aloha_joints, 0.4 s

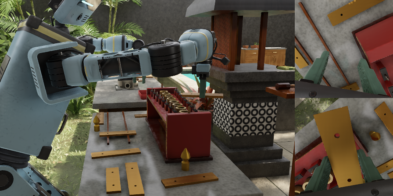R joints 126 45 -89 79 95 -99 77, 585 -324 276, 0 1 -100, -68 -73 -1, 48. L joints 130 38 -104 71 102 -88 -119, 618 296 240, 0 0 -100, 50 -86 1, 53. Torso joints 402. Base. Camera -147 -1200 506, 47 86 -22, 88 -48 -1
[2.276, 0.657, -1.817, 1.231, 1.781, -1.532, -2.068, 0.48, 2.200, 0.794, -1.547, 1.376, 1.656, -1.721, 1.343, 0.43, 0.402, 0.000, 0.000, 0.000]

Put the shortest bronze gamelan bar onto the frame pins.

[2.282, 0.660, -1.816, 1.235, 1.781, -1.535, -2.067, 0.48, 2.212, 0.786, -1.551, 1.542, 1.695, -1.704, 1.231, 0.34, 0.401, 0.000, 0.000, 0.000]
